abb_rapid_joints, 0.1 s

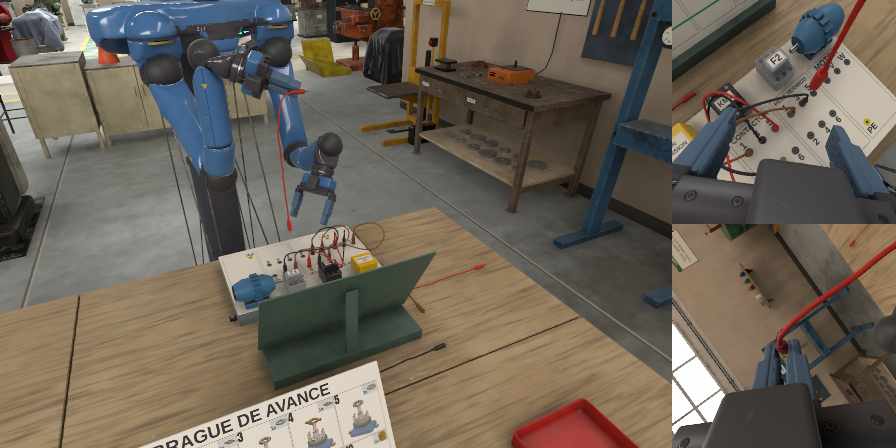R joints 6 44 137 50 -111 110, 540 -104 592, 67 65 -36, -47 1 -88, 10. L joints -21 19 102 30 -96 -44, 530 -74 214, 16 -59 -79, -97 -26 0, 94. Torso joints 786. Base. Camera 1352 -808 846, -60 62 -51, 73 69 -2
T_ROB_R: MoveAbsJ [6.1,43.9,136.8,50.1,-111.3,110.1], vmax, fine, tool0;
T_ROB_R: g_MoveTo 10.2;
T_ROB_L: MoveAbsJ [-20.9,19.0,102.1,29.9,-96.0,-44.3], vmax, fine, tool0;
T_ROB_L: g_MoveTo 93.5;
Set_torso [785.6];
Set_base [0.0,0.0,0.0];

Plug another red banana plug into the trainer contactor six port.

T_ROB_R: g_MoveTo 0.0;
Set_base [0.2,0.0,0.0];
